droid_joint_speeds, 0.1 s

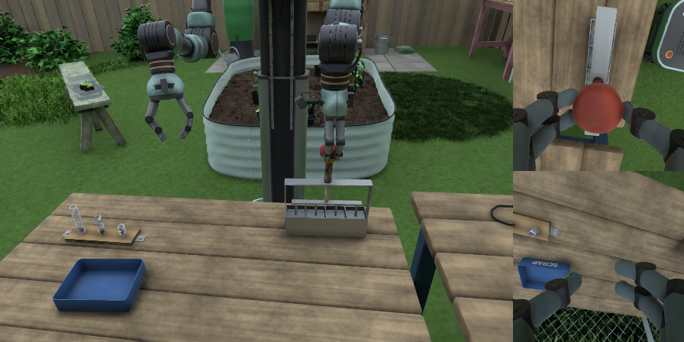R joints 19 -2 90 6 -90 -111, 585 -196 258, 31 13 -94, -39 92 0, 31, tips 0 -25 145, 12 24 146, -12 24 146. L joints 35 -5 64 -4 -99 11, 598 197 242, 0 0 -100, -99 -15 0, 38, tips 0 28 145, 12 -27 146, -12 -26 146. Torso joints 890. Base. Camera 1347 181 618, -84 -18 -50, -19 98 -4

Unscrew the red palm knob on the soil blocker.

[0.00, 0.00, 0.00, 0.00, 0.00, 0.00, 0.75, 0.000, 0.000, 0.000, 0.000, 0.000, 0.000, 0.000, 0.000, 0.000, 0.00, 0.00, 0.01, 0.01, -0.01, 2.05, 0.81, 0.000, 0.000, 0.000, 0.000, 0.000, 0.000, 0.000, 0.000, 0.000, 0.000, 0.000, 0.000, 0.00]
